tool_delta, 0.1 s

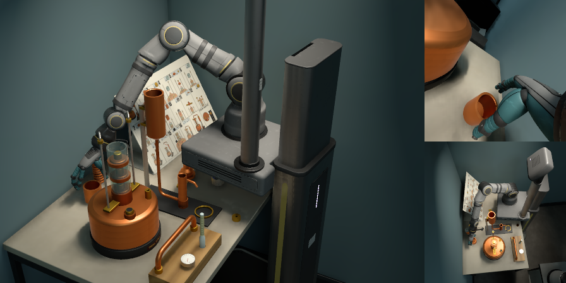R -382 1026 1417, 0 100 0, -83 0 -56, 81, tips 13 -9 104, 18 88 104, 3 89 105. Base. Camera 1841, 0 53 85, 100 0 0

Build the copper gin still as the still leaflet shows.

R500501521500500500481t500515501i500489501m500488500 B500500500
